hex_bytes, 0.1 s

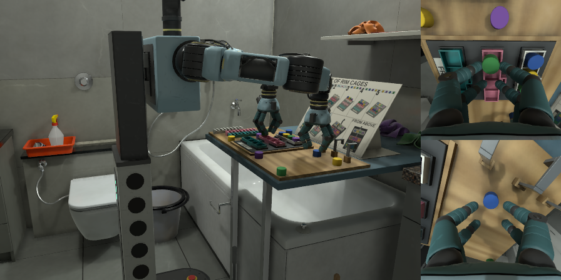R 371 325 1141, 0 100 0, 76 0 -65, 40, tips 19 -28 131, 19 28 131, -19 28 131, -19 -28 131. L 230 310 1325, 0 100 0, 94 0 34, 25, tips 19 20 131, 19 -21 131, -19 -15 130, -19 16 130. Base. Camera 380, 0 26 97, 100 0 0

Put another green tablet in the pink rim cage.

800800800800800800A3D800800800800800800800800800800800800800800800800800800E8A800800800800800800800800800800800800800800800
